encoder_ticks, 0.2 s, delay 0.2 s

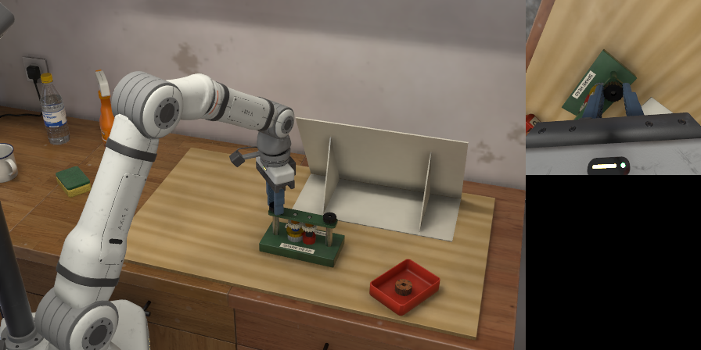R joints -38 27 96 0 57 26, 489 338 121, 0 0 -100, -21 98 0, 28. Torso joints 517. Base. Camera 230 -961 1077, 15 82 -55, 98 -19 -2
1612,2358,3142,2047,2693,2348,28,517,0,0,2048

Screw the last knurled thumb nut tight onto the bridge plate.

1612,2358,3142,2048,2693,2934,20,517,0,0,2048
